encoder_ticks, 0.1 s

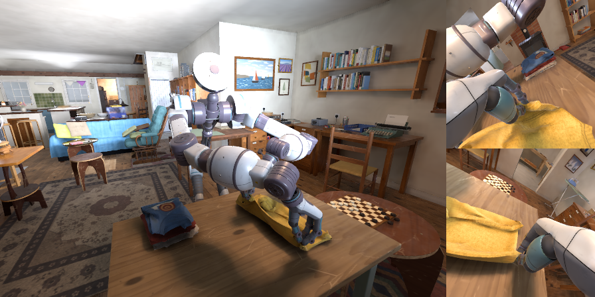R joints 107 7 -73 43 94 -70 -53, 927 82 834, -1 -9 -100, 13 99 -9, 0, tips 19 54 151, 27 71 154, 6 66 153. L joints 87 45 -62 114 80 -53 -14, 662 11 868, 6 -20 -98, -31 93 -21, 0, tips 23 -53 151, 38 -66 154, 6 -67 153. Torso joints 380. Base. Camera 1388 -336 1308, -92 30 -27, 31 95 -2
3271,2124,1219,2532,3122,1254,1441,0,19,54,151,27,71,154,6,66,153,3036,2565,1341,3339,2958,1446,1889,0,23,-53,151,38,-66,154,6,-67,153,380,0,0,2048

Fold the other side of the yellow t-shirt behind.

3282,2100,1204,2512,3105,1241,1461,0,26,80,138,29,47,143,7,58,149,3009,2597,1362,3346,3006,1479,1828,0,26,-81,137,29,-48,144,6,-59,149,379,0,0,2048
